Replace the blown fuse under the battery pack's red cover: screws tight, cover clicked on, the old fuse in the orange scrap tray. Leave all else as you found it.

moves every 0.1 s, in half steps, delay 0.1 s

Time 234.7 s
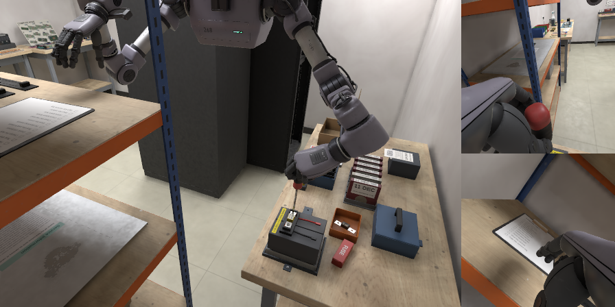C531 R399551459489597477467474409096t515488623i526605624m505606625r484606622l460602603e395577535 L551618421494589545599500514025t515474624i522434624m505435625r488457556l472459551e588579479

L508488504500436500500
L513486508500412500500
L508488506500402500500
L505492509500402500500
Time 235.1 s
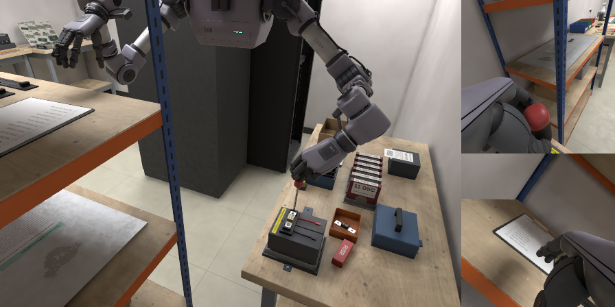C531 R399551459489597477467474409096t515488623i526605624m505606625r484606622l460602603e395577535 L552616421476589538582499557025t514473624i522434625m505434625r488457556l472459551e605574490

L502494508499414503500
L500496506499424503500
L499498509499428503500
L495496510499428503500
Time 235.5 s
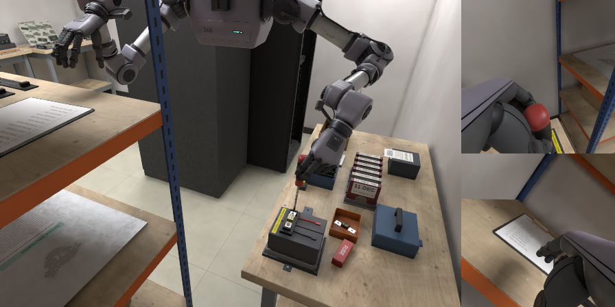C531 R399551459489597477467475409096t515488623i526605624m505606625r484606622l460602603e395577535 L552616421459589517535498593025t514473624i522434625m505434625r488457556l472459551e623558504

L495496510499426503500
L496496508496424501500
L498498507498418501500t506464485i499519494m500518492
L497498505498410501500
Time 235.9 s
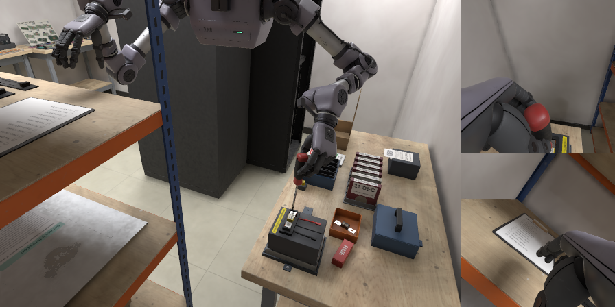C531 R399551459489597477467474409096t515488623i526605624m505606625r484606622l460602603e395577535 L552615422455589493484500599025t514473624i522434625m505434625r488457556l472459551e619570516

L496498506498404501500
L494498506499404498500
L492500507502400499500
L487498506502390499500
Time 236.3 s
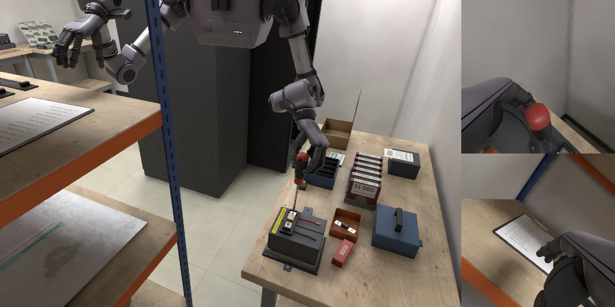C531 R399551459489597477467474409096t515488623i526605624m505606625r484606622l460602603e395577535 L552614423469589466426500567025t515473624i522433625m505434625r488457556l472459551e581600528

L487498504502382499500
L484496501502378499500
L485496499501386497500
L489494497499424498500
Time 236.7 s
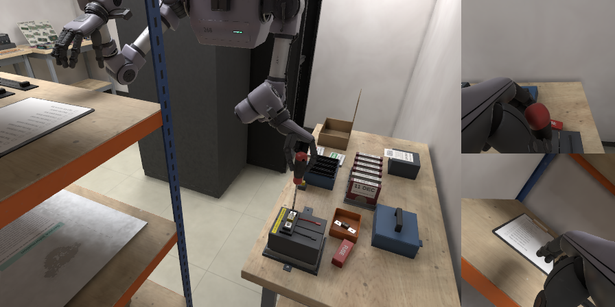C531 R399551459488597477467474409096t515488623i526605624m505606625r484606622l460602603e395577535 L551614423503589454400499491025t515473624i522433625m505434625r488457556l472459551e542605518

hold
L501500502502494499500
hold
hold
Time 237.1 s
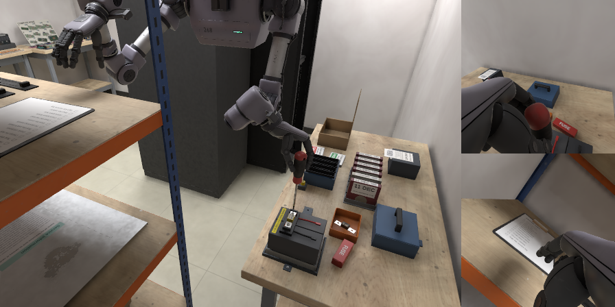C531 R399551459489597477467474409096t515488623i526605624m505606625r484606622l460602603e395577535 L550614423514589456405500469025t515473624i522433625m505434625r488457556l472459551e535602509

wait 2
L501508502
L503516503
L503518503
L501514502
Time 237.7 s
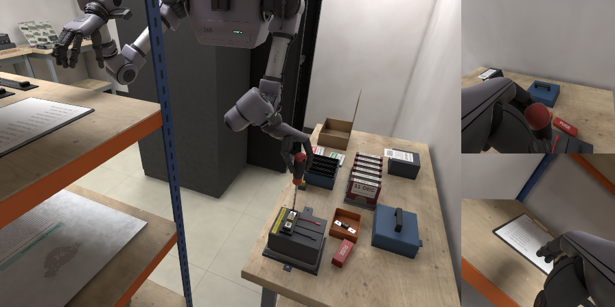C531 R399551459489597477467474409096t515488623i526605624m505606625r484606622l460602603e395577535 L550615423514589457405500469025t515473624i522433625m505434625r488457556l472459551e536602509

L500514500
L500514500500508500500
L506510500500546500500
L509508501503588501500
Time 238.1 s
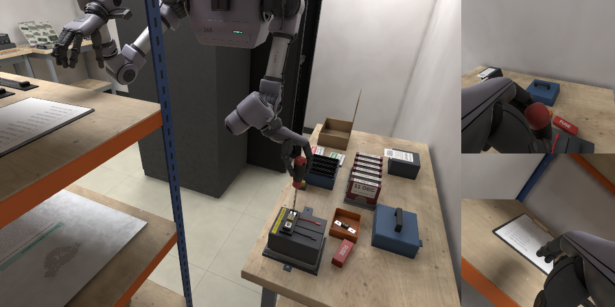C531 R399551459489597477467474409096t515488623i526605624m505606625r484606622l460602603e395577535 L550618423513589456404500471025t515473624i522433625m505434625r488457556l472459551e536603511

L513508502502610499500
L512506498500618500500
L510506497500616500500
L509506495500614500500
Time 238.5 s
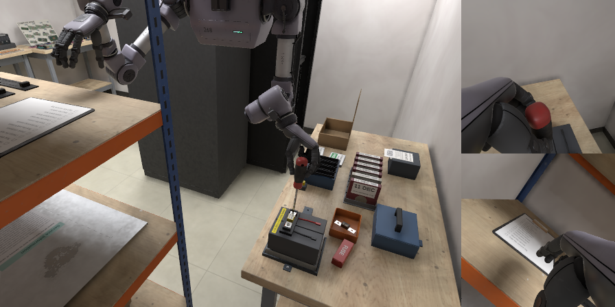C531 R399551459489597477467475409096t515488623i526605624m505606625r484606622l460602603e395577535 L552618422482589458408500539025t516473624i522433625m505435625r488457556l472459551e556605526

L506506494500610500500
L503506495503610501500
L501506496503602501500
L501506496503592501500
